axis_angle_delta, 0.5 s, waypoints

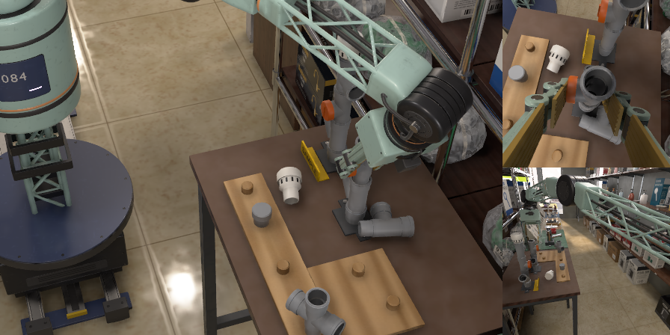R 787 571 181, -51 -2 -86, -4 100 -1, 56. Camera 1746 9 1309, -65 23 -72, 32 95 2

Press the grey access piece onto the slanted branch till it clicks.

position: 0.1 0.0 -1.3; rotation: -0.17 -0.93 -0.32 0.3; gripper: 4.6
